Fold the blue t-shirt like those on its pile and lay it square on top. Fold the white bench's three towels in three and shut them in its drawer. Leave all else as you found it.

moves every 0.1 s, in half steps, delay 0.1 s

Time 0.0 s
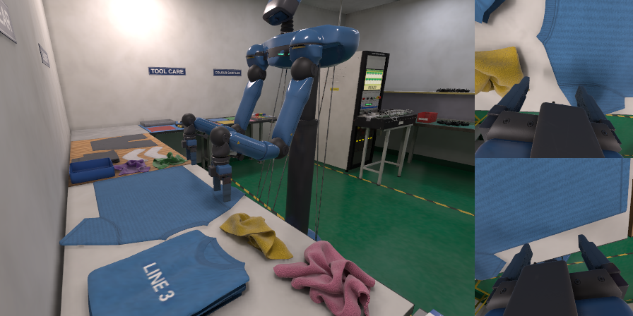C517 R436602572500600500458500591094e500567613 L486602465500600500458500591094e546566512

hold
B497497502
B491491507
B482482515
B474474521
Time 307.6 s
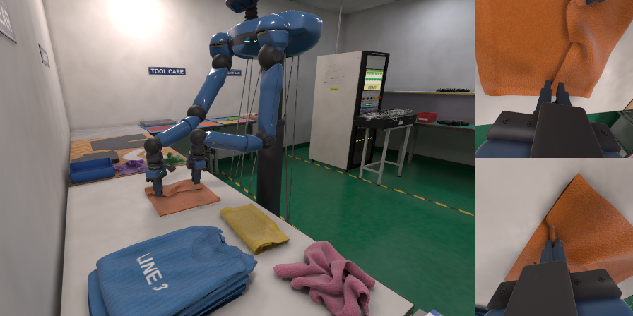C517 R411619502501600500520500598005e447535568 L451609518486597522447475581014e533560532

L492538527
L496530510
L497524503
L499516503
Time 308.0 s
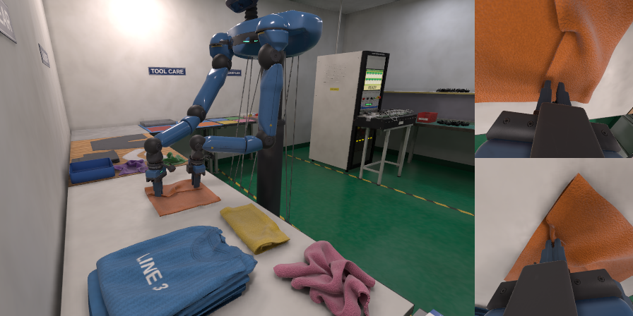C517 R411619502501600500520500598005e447535568 L449618525486597522447474581014e534560533

L502508504
L506504504
L512504508
L518504512
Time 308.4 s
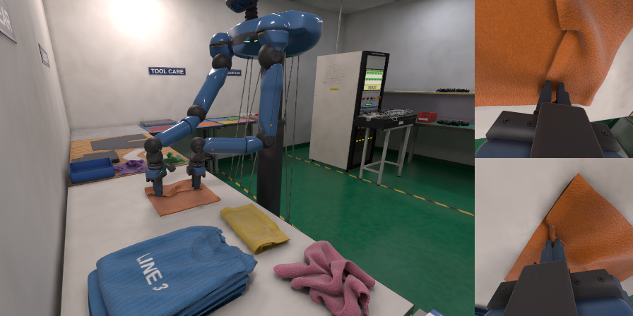C517 R411619502501600500520500598005e447535568 L449619525486597522447474581014e534560533

L521504515
L523504514
L517504510
hold
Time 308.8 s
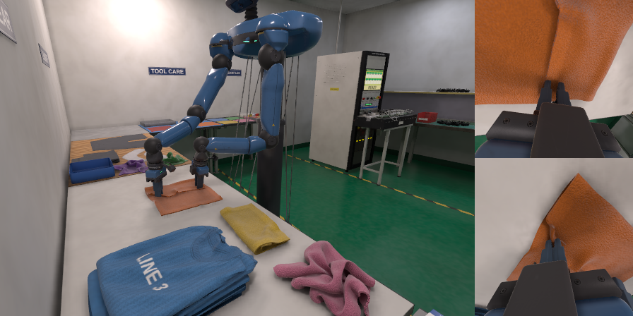C517 R411619502501600500520499598005e447535568 L452619528485597522447474581014e539560534

L505504502
hold
R498502501500502500500
R497502508498508501500 L510504498499506498500
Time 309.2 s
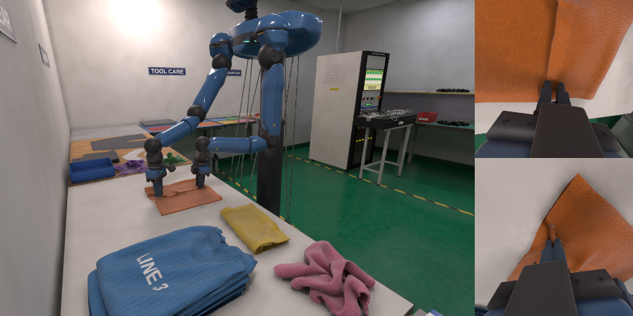C517 R411619502501600500520499598005e447535568 L453619528485597522447474581014e539560534

R495502515498514501500 L513504495497514499500
R496504521500518500500 L514504492497518499500
R496504521500520500500 L515504489497520499500
R496504526500522500500 L516504487496522500500
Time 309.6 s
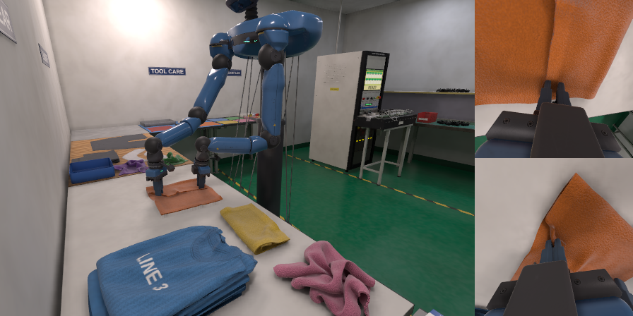C517 R410619505501600500529500596005e448538571 L455619527487597521454475585013e540560534

R496502528501524502500 L515504485495524498500
R498502531501528502500 L515504483495526498500
R500504535502530499500 L513504484494528501497
R501504534502530499500 L512504482494530501500
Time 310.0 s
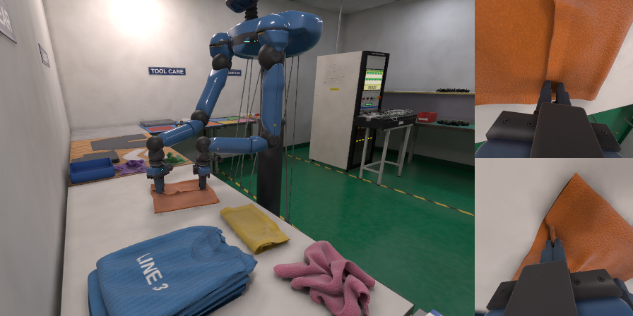C517 R410619511500600499546500589005e450543577 L457620524491598520470478593013e540560534

R504502535500530500500 L511504480493530499500
R505504537500532500500 L508504479493530499508
R506504539502532499500 L508504479494532501500
R508504540502534499500 L508504479494534501500
